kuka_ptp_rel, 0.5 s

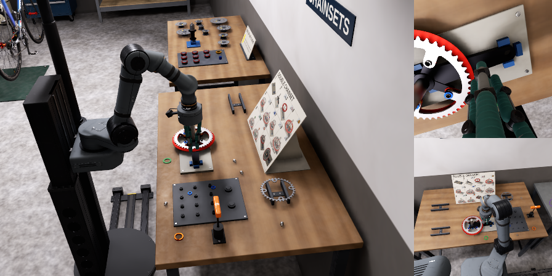R joints 36 -53 12 125 -12 50 -22, 453 -8 72, 0 1 -100, 42 -91 -1, 22. Torso joints 722. Base. Camera 448 -1403 1070, 4 82 -57, 100 -8 -5

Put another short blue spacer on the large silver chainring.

PTP_REL {A1 7.60, A2 13.41, A3 9.14, A4 -11.75, A5 -1.41, A6 3.27, A7 -5.03}
